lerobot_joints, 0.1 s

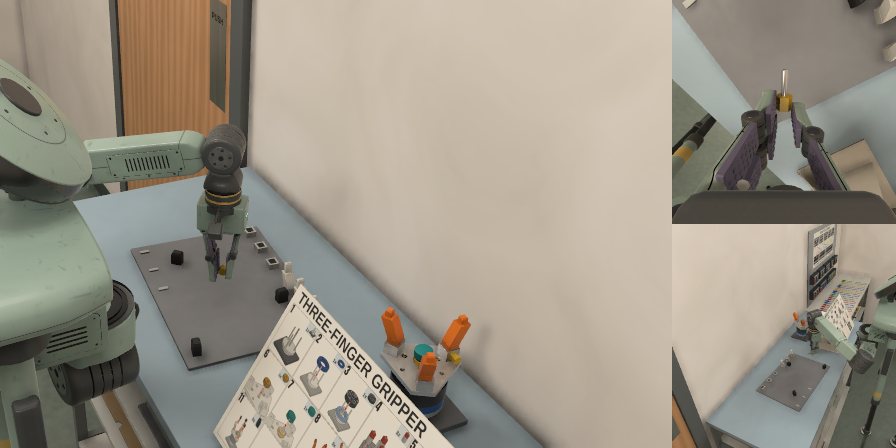R joints -97 108 62 123 59 102 92, 520 168 157, 0 0 -100, 81 -59 0, 14. Torso joints 615. Base. Camera -15 -936 1014, 49 70 -52, 84 -53 9
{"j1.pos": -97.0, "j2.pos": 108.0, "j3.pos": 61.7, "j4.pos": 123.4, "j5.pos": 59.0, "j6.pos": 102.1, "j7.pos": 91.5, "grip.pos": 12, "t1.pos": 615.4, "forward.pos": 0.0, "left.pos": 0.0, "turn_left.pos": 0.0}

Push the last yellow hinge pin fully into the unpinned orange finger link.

{"j1.pos": -87.0, "j2.pos": 109.4, "j3.pos": 60.6, "j4.pos": 122.5, "j5.pos": 56.9, "j6.pos": 102.2, "j7.pos": 97.5, "grip.pos": 6, "t1.pos": 615.8, "forward.pos": 0.0, "left.pos": 0.1, "turn_left.pos": 0.0}
